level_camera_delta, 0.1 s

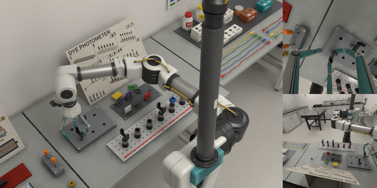R -292 1314 944, 0 100 -1, 74 0 67, 56, tips 0 -39 199, 28 15 201, -29 15 201. Base. Camera 1406, 0 75 67, 100 0 0

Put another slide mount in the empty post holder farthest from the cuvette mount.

R521464501500500500485t500500500i493499499m507498499 B500500500
